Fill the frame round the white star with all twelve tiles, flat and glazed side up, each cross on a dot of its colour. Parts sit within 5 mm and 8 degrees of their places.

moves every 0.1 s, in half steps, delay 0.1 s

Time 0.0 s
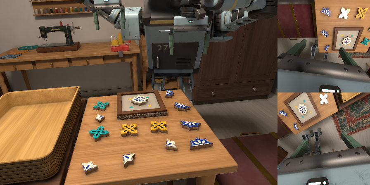C526 R466528475501600499401501512110e419485536 L543548425499600500401499512110e616509446

hold
R499500499
R490504496
R476510494497502500500e490512510
R460518493497504500500e486518517
R446526491497506500500e481526520
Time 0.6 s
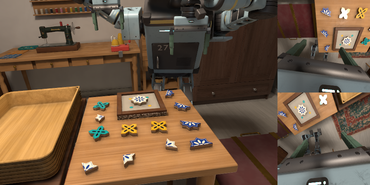C526 R464529474501600498401501513110e418487537 L543548425499600500401499512110e616509446

R433536490497506500500e477536522
R427546490497504500500e477540525
R423554494e474548525
R423562497499502501500e475550523
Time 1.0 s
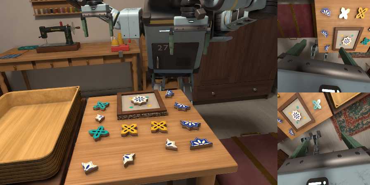C526 R450537472501600496401501517110e413494541 L543548425499600500401499512110e616510446

R428568498e477552519
R436572501501500501500e478556515
R445574503504496501500e481554512
R455572504504494501500e485550508
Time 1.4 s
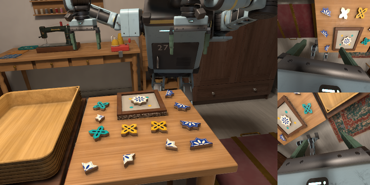C526 R434551472501600496402501518110e408506546 L543548425499600500401499512110e616509446

R465562503504494501500e487542505
R475554504e492536500
R483542503501496501500
R490528502501496501500
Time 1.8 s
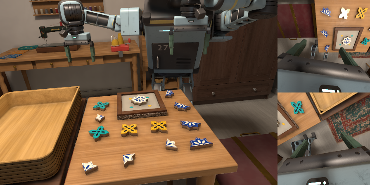C526 R426565472500600499401500514110e405515547 L543548425499600500401499512110e616509446

R496512502
hold
R500500500
hold
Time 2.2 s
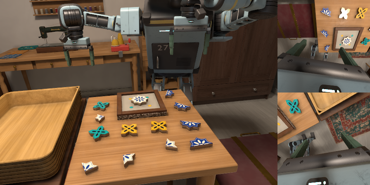C526 R425569473500600500401500512110e404518547 L543548425499600500401499512110e616509446

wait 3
R500502500500502497500
R499506499498504496500e497514503
R499508499498506496500e496520504
R499512499500506494500e497518500
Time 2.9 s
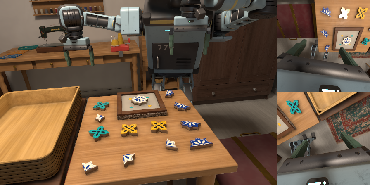C526 R424569473501600499401501514110e404519547 L543548425499600500401499512110e616509446

R500514497500506494500e497522497
R501514496498508493500e497526497
R503516491498510490500e496532499
R505518488498510490500e496536493
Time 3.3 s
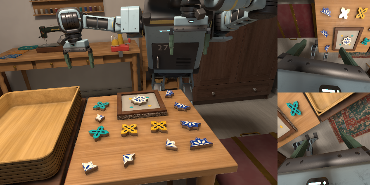C526 R424572472506600499402506519110e403524548 L543548425499600500401499512110e616510446

R509522487500508492500e495536490
R512522484500506492500e497532486
R515522481500506492500
R519520477500506492500e499536475 Le499500501
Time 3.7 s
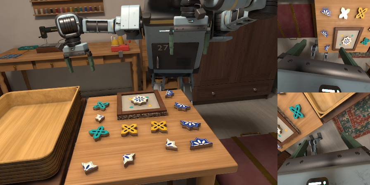C526 R426576469513599497404513525110e403531545 L543548425499600500401499512110e616509446

R523518472501506490500e498534470
R527516468501504493500e500528462
R531516466503502494500e501526460
R533510465501500496500e504520455
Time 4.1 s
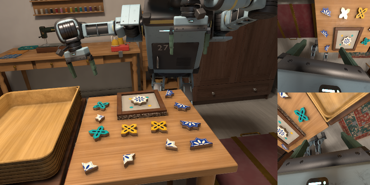C526 R431581464519598497406519529110e402538539 L543548425499600500401499512110e616509446

R533506462e505514453
R533504462500498500500e507510452
R531502464501498501500e507500452
R531498464502498504500e508492450
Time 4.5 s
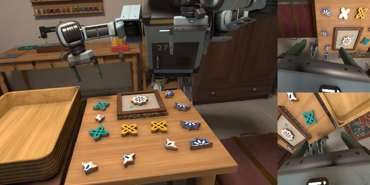C526 R438582456521598498407521529110e404542529 L543548425499600500401499512110e616509446

R530492465502496507500e511488447
R526490467500496508500e511486453
R523490469500498508500e513480454
R520488472500500511500e511480461
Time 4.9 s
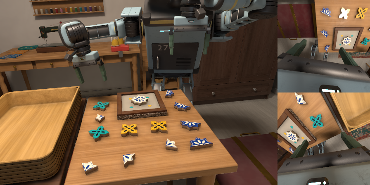C526 R444581448517599500405516527110e406540518 L543548425499600500401499512110e616509446

R515486475500500511500e513476463
R511484477500498511500e513474466
R509484478499498510500e510474474
R506486481499500510500e509476478
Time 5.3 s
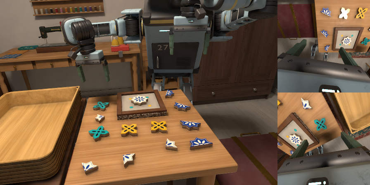C526 R448578442509600501404509526110e409534510 L543548425499600500401499512110e616509446

R504488484499500510500e508476483
R502490489500500508500e507480487
R503488491499500507500
R503494494
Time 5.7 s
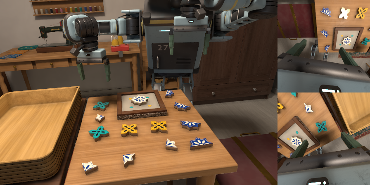C526 R449576439502600501404502526110e411529505 L543548425499600500401499512110e616509446

R500498497500500503500
hold
hold
hold
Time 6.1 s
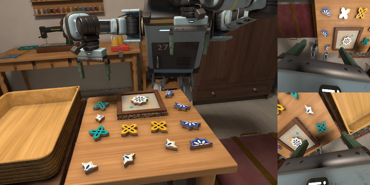C526 R449575438500600500404500526110e411529504 L543548425499600500401499512110e616509446

R501514499500500500460 L510502495
R503532497500500500460 L522506491
R506556497500500500460 L536510485
R507572496499500499470 L545512481501500499500
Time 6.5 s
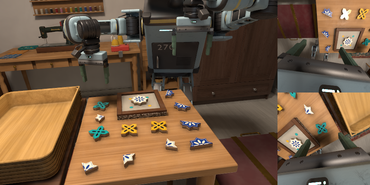C526 R449579438500600500404500526086e411530504 L546549424499600500401499512110e618510446

R506578497e501520496 L549514480
R504576496 L546512480
R504558496 L539510484
R503544497 L531506488
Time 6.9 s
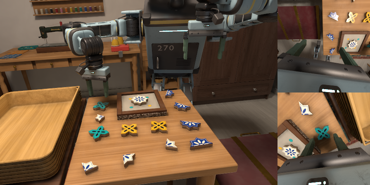C526 R450596437500600500404500527063e411535503 L556551420500600500401500512110e626513446

R501530499 L517504494
R500518500
R500510500
hold
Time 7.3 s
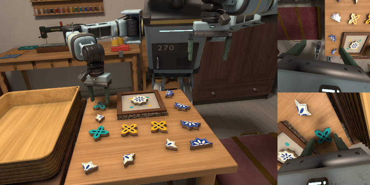C526 R451601437500600500404500527063e412537502 L559552419500600500401500512110e629514447

hold
R500500500
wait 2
R500514503500504500500
R502526504500506500500
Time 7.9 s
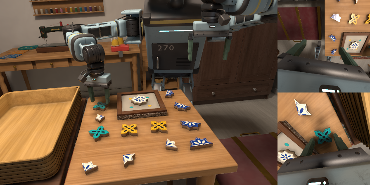C526 R451602437500600500404500527063e412538502 L559552419500600500401500512110e629514447

R502530504
R501524501500502500500
R500516500
hold
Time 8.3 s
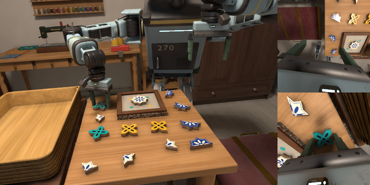C526 R451607437500600500405500530063e412540502 L559552419500600500401500512110e629514447

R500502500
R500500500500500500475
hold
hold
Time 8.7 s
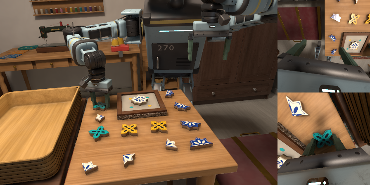C526 R451608437500600500405500530051e412540502 L559552419500600500401500512110e629514447

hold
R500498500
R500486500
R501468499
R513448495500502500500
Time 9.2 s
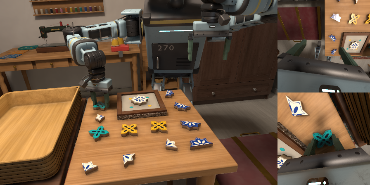C526 R451607437500600500405500530050e412540502 L559552419500600500401500512110e629514447

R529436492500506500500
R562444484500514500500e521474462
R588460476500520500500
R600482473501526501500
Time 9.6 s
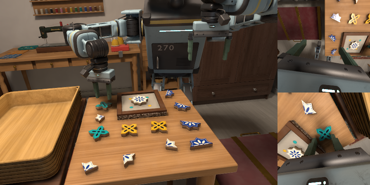C526 R458595435500600500406501535040e414536499 L559552419500600500401500512110e629513447

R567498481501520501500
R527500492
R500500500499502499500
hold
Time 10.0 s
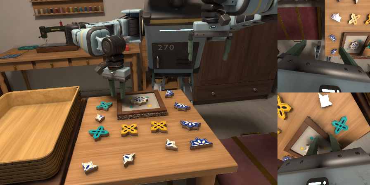C526 R472593431500600501412499547038e421535488 L559552419500600500401500512110e629513447

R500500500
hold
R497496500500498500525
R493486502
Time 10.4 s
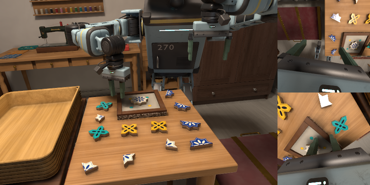C526 R472593431500600500412500547038e421535489 L559552419500600500401500512110e629513447

R480480506500494500500
R464482513500490500500
R448496517500488500500
R441518519501486499500
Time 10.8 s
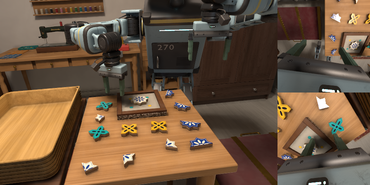C526 R468590433500600500410500543063e419534492 L559552419500600500401500512110e629513447

R447536516501484499500
R461544513500486500500
R476542508500488500500
R486538506501492501500
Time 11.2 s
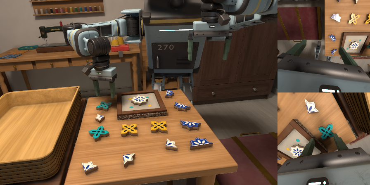C526 R457596436501600500406501533063e414536500 L559552419500600500401500512110e629513447

R492528503
R497520500500498500500
R499510499
R500506500
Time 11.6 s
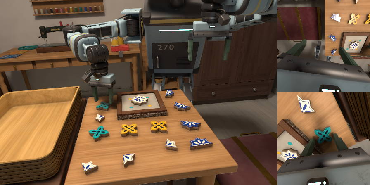C526 R455602437500600501404500530063e413539501 L559552419500600500401500512110e629513447

R500504500
hold
hold
hold
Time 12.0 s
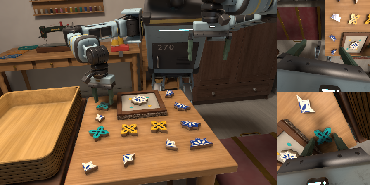C526 R455603437500600501404500529063e413539501 L559552419500600500401500512110e629513447

R501510501500504500500
R501522501500506500500
R500526500
R500520500
R500512500
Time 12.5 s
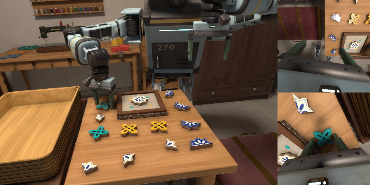C526 R455607437500600501405500532063e413540500 L559552419500600500401500512110e629513447

R500506500
hold
hold
R500500500500500500475
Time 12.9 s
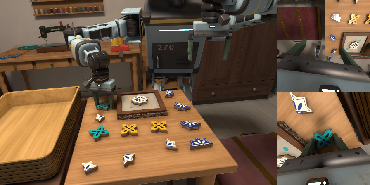C526 R455608437500600501405500532063e413541500 L559552419500600500401500512110e629513447

hold
hold
hold
R500498500
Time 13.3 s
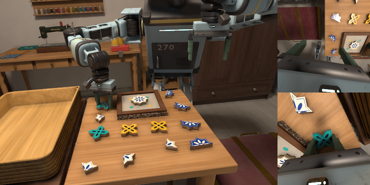C526 R455608437500600501405500532051e413541500 L559552419500600500401500512110e629513447

R499486499499500501500e497488503
R500468500e496482504
R508450497499502501500e500478497
R522438494500506500500
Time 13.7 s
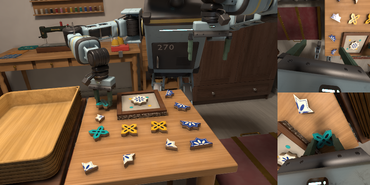C526 R455604437500600500405500532050e413539500 L559552419500600500401500512110e629513447

R550440484500512500500
R577454476500518500500
R591476473500524500500
R590494474500528500500
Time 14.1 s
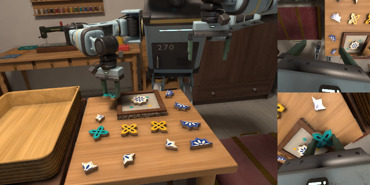C526 R467593433500600500409500542050e417535494 L559552419500600500401500512110e629513447

R578504477500528500500e548498446
R564506481497526500500e541498456
R546508486497520500500e526502472
R531512493500512500500e521508481
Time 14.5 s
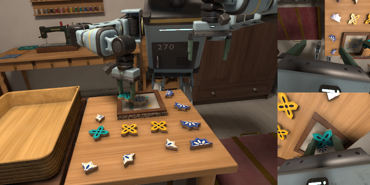C526 R483594429499600500419500559050e427535482 L559552419500600500401500512110e629513447

R515510495500506500500e512504490
R504512498
R499514501
R499506499
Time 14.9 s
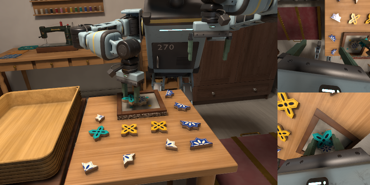C526 R486596428499600500422499562050e430536479 L559552419500600500401500512110e629513447

hold
R500500500
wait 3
R500502500
R500504500500502500500
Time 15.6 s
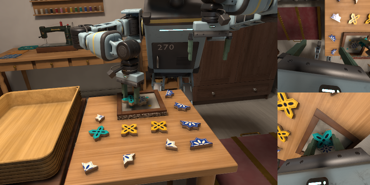C526 R486597428499600500422500562050e430537479 L559552419500600500401500512110e629513447

R500506500
R500508497500502500500
R500508497500502500500
R500508500
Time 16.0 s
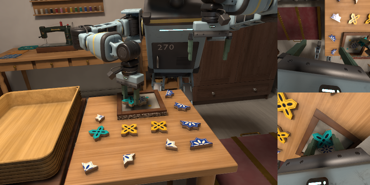C526 R486599427499600500423500564050e430537479 L559552419500600500401500512110e629513447

R501510501
R500512500
R500512500
R500510500
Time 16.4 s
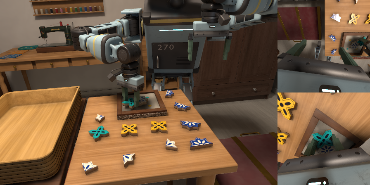C526 R486601427499600500423500564050e430539479 L559552419500600500401500512110e629513447

R500510500
R500510500
R500508500
hold
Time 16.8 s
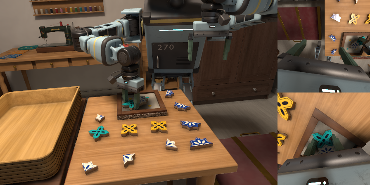C526 R486603427499600500423499564050e430540479 L559552419500600500401500512110e629513447

hold
R500500500500500500510
R500500500500500500508
hold
hold
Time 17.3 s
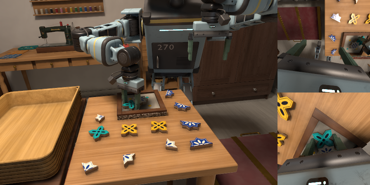C526 R486603427499600500423500564059e430540479 L559552419500600500401500512110e629513447

R500498500
R500486500500500497500
R500474497500504497505
R499464483500514500500
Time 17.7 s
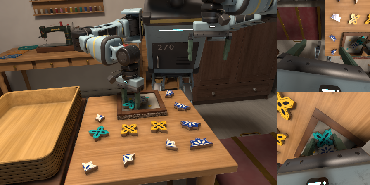C526 R486601427500600500423500564058e430540479 L559552419500600500401500512110e629513447

R500462465500526500500
R501472446500534500500
R499486436500538500500
R499496434499538501500
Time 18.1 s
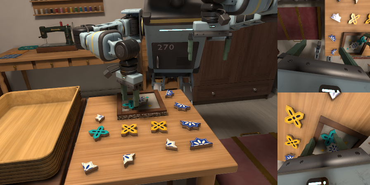C526 R486595419501600500438500578063e433537476 L559552419500600500401500512110e629513447

R500504432497538500500
R500510432497538500500
R500514432499538501500
R499520436499538501500
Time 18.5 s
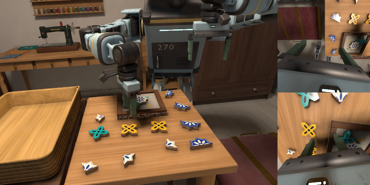C526 R486596404500600500463500593063e443537470 L559552419500600500401500512110e629513447

R498522441499538501500
R500520450497538500500
R500516462497534500500
R499516480500522500500
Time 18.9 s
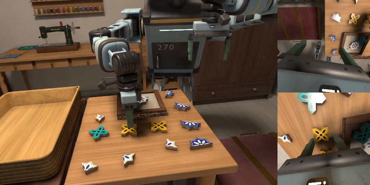C526 R486600392500600500490500600063e455540464 L559552419500600500401500512110e629513447

R500514494500508500500
R500510500
hold
R500502500
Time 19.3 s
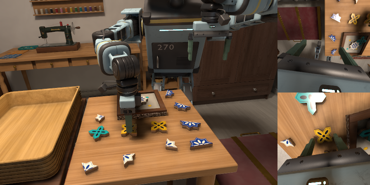C526 R486603391500600500497500600063e459541463 L559552419500600500401500512110e629513447

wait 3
R497512500500502500500
R497524500500504500500
R497526500
R500520500
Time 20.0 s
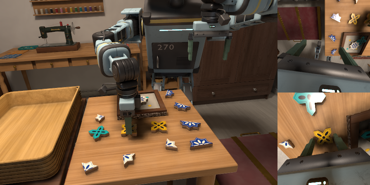C526 R485606391500600500498500600063e459543463 L559552419500600500401500512110e629513447

R500514500
hold
R500502500
R500500500500500500475
